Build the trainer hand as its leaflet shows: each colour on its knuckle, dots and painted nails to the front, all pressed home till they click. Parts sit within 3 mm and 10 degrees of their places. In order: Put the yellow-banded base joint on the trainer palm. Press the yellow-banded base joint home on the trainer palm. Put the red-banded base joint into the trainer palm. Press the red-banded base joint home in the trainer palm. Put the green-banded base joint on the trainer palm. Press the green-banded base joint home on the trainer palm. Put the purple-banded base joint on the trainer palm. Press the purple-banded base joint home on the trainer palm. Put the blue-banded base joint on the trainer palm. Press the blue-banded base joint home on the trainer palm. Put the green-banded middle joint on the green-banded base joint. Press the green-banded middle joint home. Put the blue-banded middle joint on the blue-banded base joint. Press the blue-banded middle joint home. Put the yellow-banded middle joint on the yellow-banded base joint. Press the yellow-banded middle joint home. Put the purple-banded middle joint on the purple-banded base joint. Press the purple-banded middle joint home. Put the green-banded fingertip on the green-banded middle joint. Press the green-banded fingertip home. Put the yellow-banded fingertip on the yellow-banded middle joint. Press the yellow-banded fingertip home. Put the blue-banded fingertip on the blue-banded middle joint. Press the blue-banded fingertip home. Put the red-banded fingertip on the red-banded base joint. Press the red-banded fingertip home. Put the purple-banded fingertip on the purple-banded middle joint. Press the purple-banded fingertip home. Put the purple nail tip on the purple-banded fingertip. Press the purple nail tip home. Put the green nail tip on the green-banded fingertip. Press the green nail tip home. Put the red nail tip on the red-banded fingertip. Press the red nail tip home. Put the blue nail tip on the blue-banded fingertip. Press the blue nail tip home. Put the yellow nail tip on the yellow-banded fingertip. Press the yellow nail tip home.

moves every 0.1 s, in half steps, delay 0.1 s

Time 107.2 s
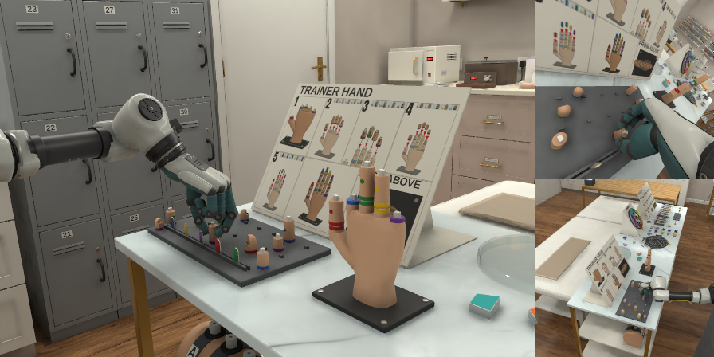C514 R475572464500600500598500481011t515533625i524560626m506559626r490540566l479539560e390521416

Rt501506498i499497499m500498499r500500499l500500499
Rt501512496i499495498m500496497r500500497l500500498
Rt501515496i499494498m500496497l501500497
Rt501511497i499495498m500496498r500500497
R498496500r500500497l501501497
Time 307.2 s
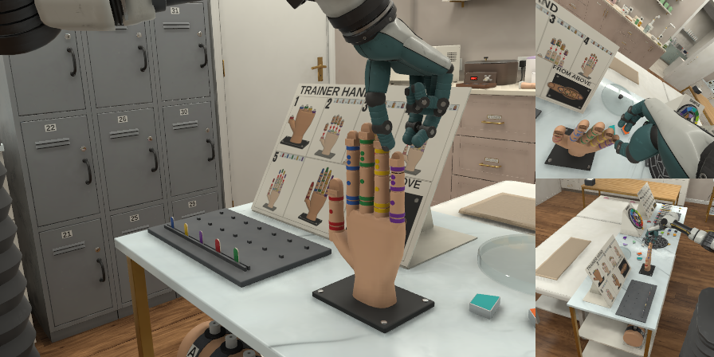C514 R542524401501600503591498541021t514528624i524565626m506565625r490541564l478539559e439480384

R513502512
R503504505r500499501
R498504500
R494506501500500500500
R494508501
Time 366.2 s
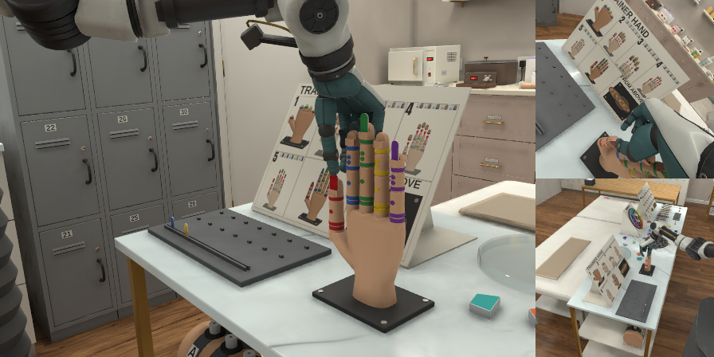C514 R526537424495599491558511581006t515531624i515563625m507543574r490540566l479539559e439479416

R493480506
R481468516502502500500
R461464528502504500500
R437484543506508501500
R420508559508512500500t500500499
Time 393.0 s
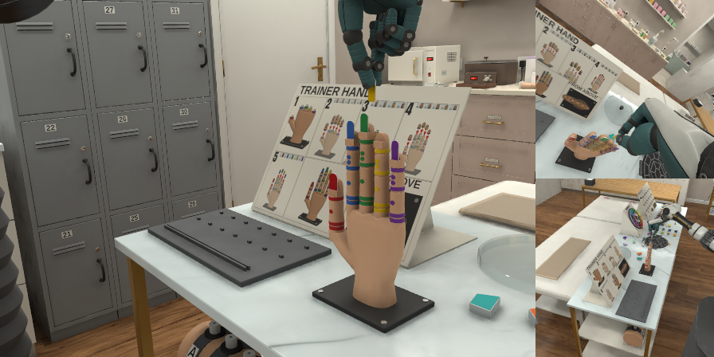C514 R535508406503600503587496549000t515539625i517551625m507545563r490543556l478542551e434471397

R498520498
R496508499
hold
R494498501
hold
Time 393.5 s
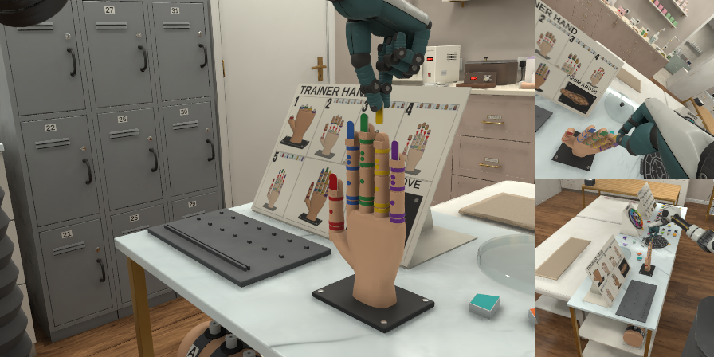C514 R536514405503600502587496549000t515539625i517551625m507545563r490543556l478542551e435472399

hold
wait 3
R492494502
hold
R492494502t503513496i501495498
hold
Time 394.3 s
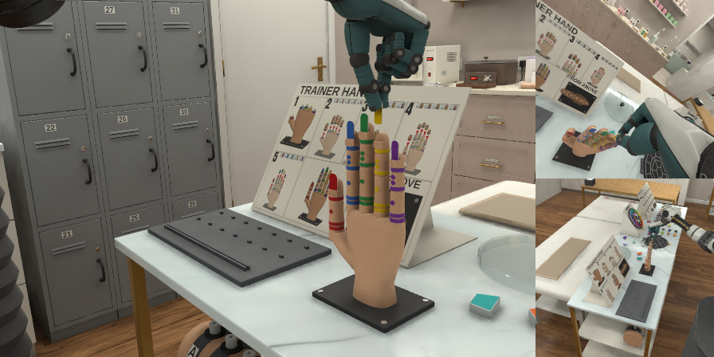C514 R536513405503600502587496549000t515539625i517551625m507545563r490543556l478542551e435473398

hold
hold
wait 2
R496502501498502502500
R496508501497504505500
R496514503
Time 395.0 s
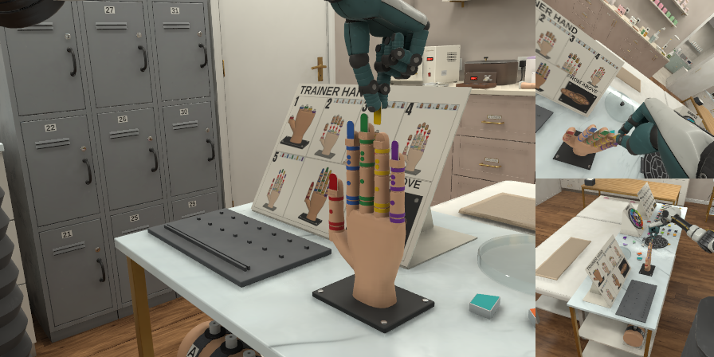C514 R536514404502600502588497548000t516539625i517551625m507545563r490543556l478542551e435473399

R496514503498502500500
R496510501
R496506503
R499502504
R499500504
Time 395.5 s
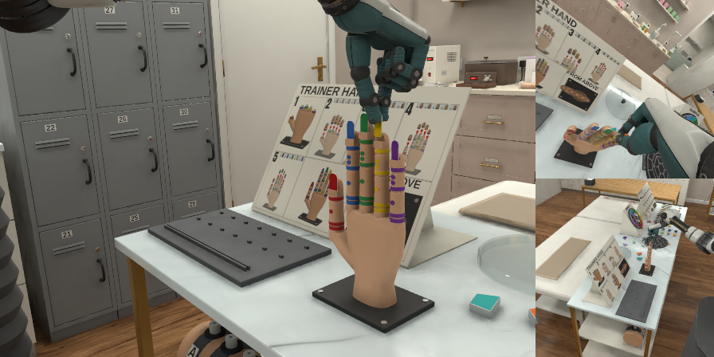C514 R536518405501600501588499547000t516539625i517551625m507545563r490543556l478542551e435474401

R498502502
R496504503
R494506501
R494506499
R494502499
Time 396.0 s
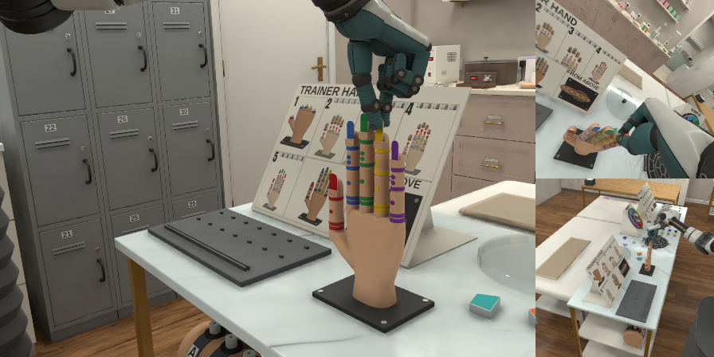C514 R537519405501600501588499547000t516539625i517551625m507545563r490543556l478542551e436474403

hold
hold
hold
Rt501507498i500497499
Rt500499500i500501500
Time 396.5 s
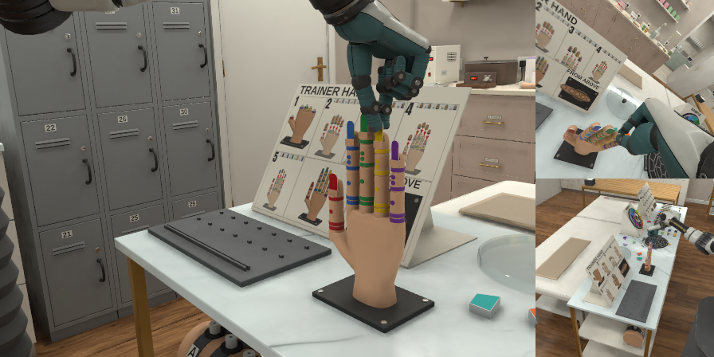C514 R536520405501600501588499547000t516539625i517551625m507545563r490543556l478542551e436474402

Rt500498500i500502501
Rt500496499i499505501
Rt500491499i498514501m500499503r500499502l500499501
Rt500489499i497520500m500499507r500500504l500499504
Rt500495500i499511499m500498507r500499504l500499503
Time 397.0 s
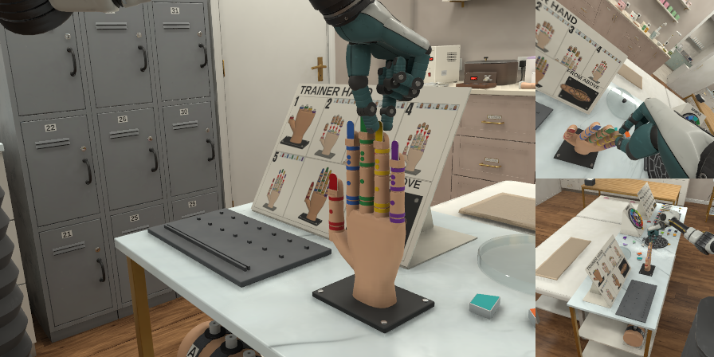C514 R536520405501600501588499547005t515532624i516558627m507544565r490542557l478541552e436474402

Rt500501500i500502499m500498504r500498506l501499505
R495488503m499499504r500498505l501499504
R494478501t500503500i500497500m499500502r500499504l501499504
R501472504494500501500i500498500m500500502
R508476511485498505500m500501502r500500502
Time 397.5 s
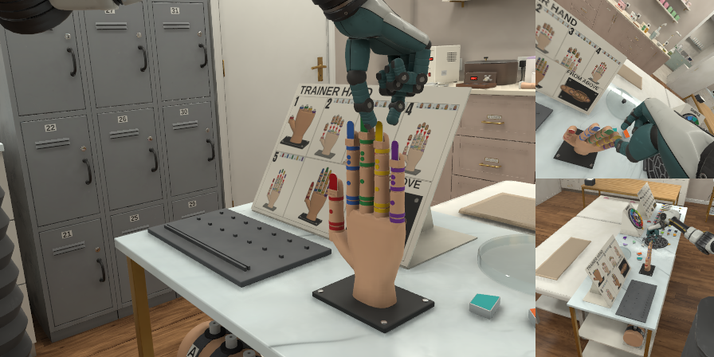C514 R536518405501600500588499547008t515531624i515564626m506543572r490540565l478539559e436474402

R512484518479498508500
R510492518479498508500
R505496513485498505500
R500500508
R494504501
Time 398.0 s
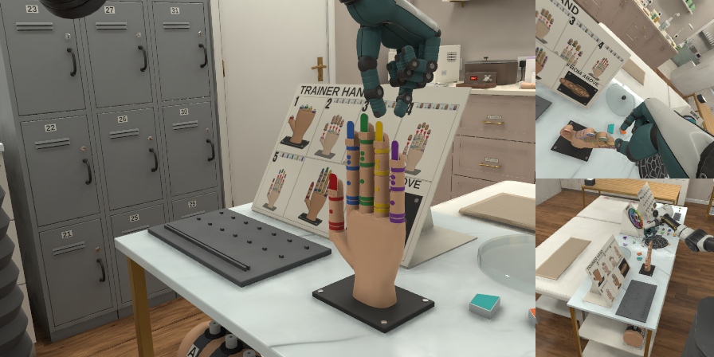C514 R540516407496599487587510548007t515531624i515563626m506543574r490540566l479539559e442470414

R494506499
R494506499
R495508503
R493512506
R491516506
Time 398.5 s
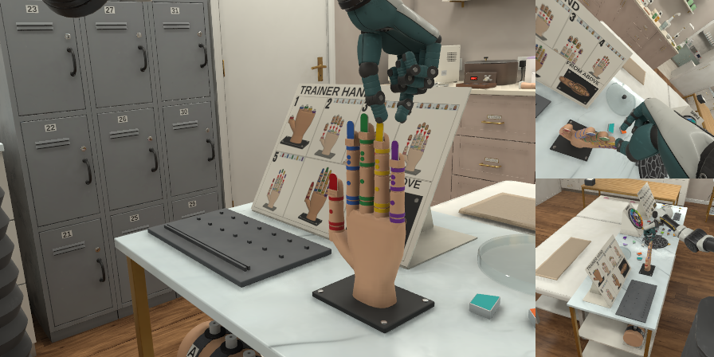C514 R540518407497599486587510548006t514532624i515563626m506543574r490540566l479539559e443469416

R493518504
R494520501t502499501
hold
hold
Rt504497502
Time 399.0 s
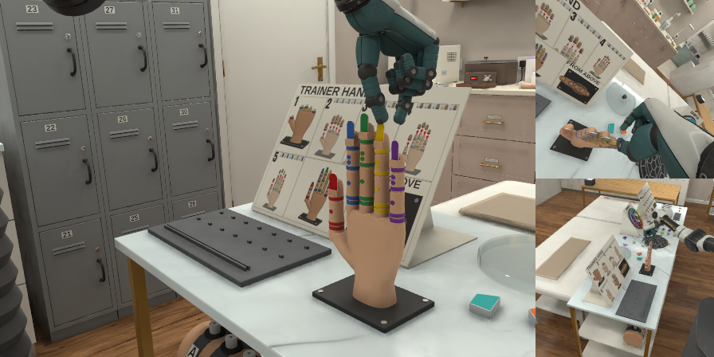C514 R539518407497599486587510548005t513533624i515563626m506543574r490540566l479539559e443469416

Rt504496502
hold
R495518503t505490501i500505500
R495512503500500502500t505475500i500517500
R493504504t505469499i499519500
R494492501t505470499
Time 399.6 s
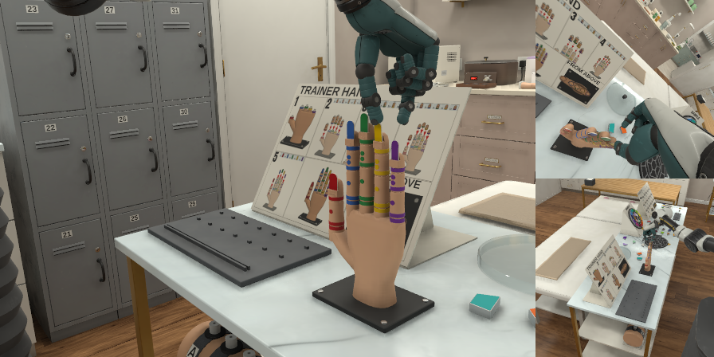C514 R539519407496599486587511548024t517519625i515573626m506544574r490540566l479539559e443469417

R493472495t499493499
R483472479499502496500t497505501i500502500
R471484457499504494500t497509501
R462498432498506492500t498506501
R458510415498508488500t499503500
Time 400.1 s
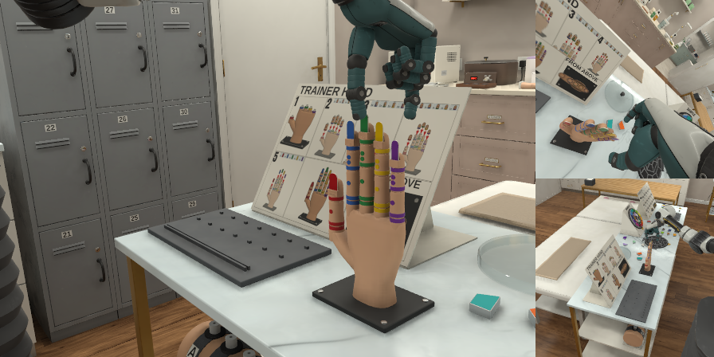C514 R537516402498599485588509546040t516508625i515583626m506544574r490540566l479539559e440473409

R457528411497510486500
R459544419498510488500
R466556442496510491500
R476558464496508491500
R487552484
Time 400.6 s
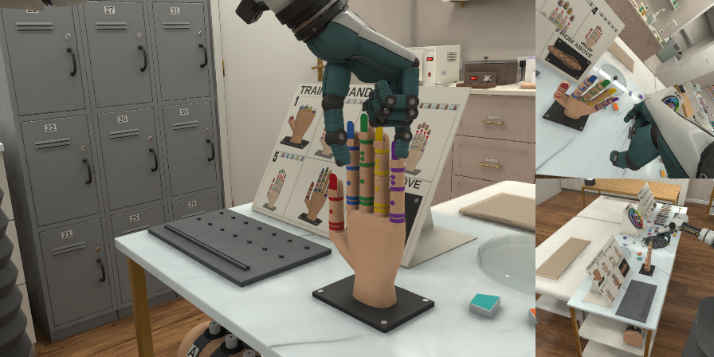C514 R529526383506598482592502539038t515510625i515583626m506544574r490540566l479539559e425473385

R493536493499502496500
R496522501
hold
R496500501
R496496501
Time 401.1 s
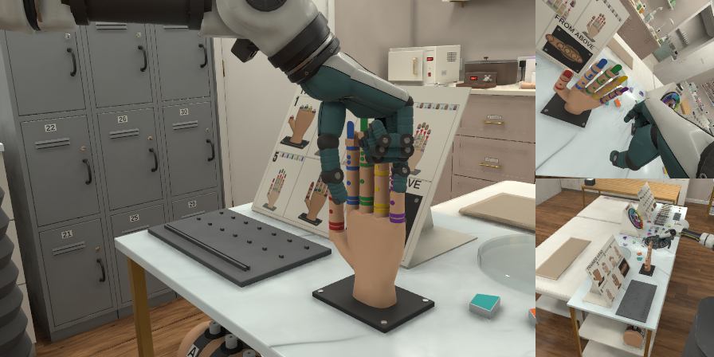C514 R528534382508598482593500538038t515510625i515583626m506544574r490540566l479539559e422476384

hold
hold
hold
hold
hold
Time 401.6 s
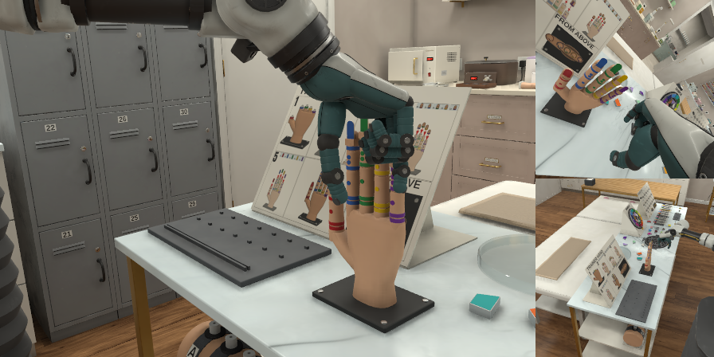C514 R528534381508598481593500538038t515510625i515583626m506544574r490540566l479539559e422476385

hold
hold
hold
hold
hold
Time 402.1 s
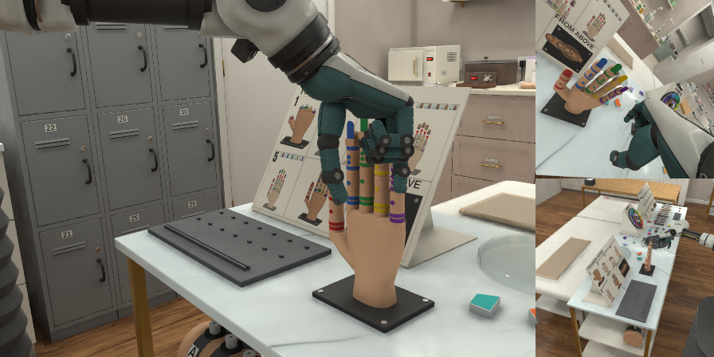C514 R528534381508598481593500538038t515510625i515583626m506544574r490540566l479539559e422476385

done
